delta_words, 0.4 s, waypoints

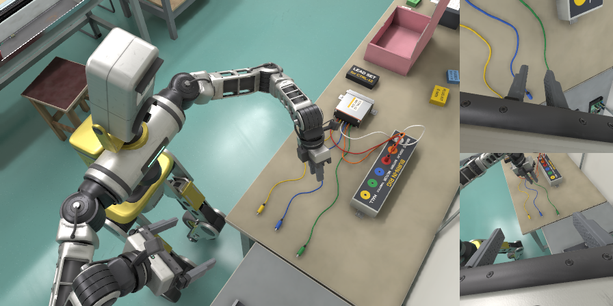R -133 750 267, 61 57 55, 68 -1 -74, 110. L 189 1033 574, 17 94 -30, 36 -34 -87, 27. Base. Camera 1163, -6 84 54, 100 7 0

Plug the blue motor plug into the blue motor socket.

R right 0 L left 71 down 21 near 58 tipnear 4 ccw 15 tipleft 21 B500500500
